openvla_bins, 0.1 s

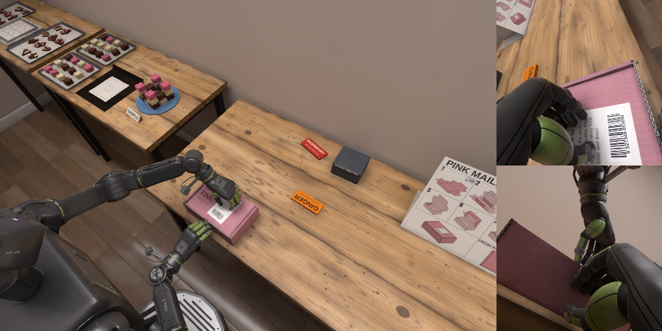R -171 239 1095, 56 -23 80, 30 -84 -45, 21, tips 15 28 125, 21 64 125, 4 64 124, -12 67 122, -27 68 110. L -84 150 1088, 5 66 75, -93 -24 27, 28, tips 14 -26 124, 21 -70 126, 4 -68 124, -13 -70 122, -28 -72 110. Base. Camera 1842, -8 -60 -80

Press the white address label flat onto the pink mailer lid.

128 128 128 128 128 128 65 128 128 128 128 128 128 128 129 129 128 128 128 128 128 128 125 131 126 128 128 128 87 128 128 128 128 128 128 128 128 128 128 128 128 128 128 128 128 128 128
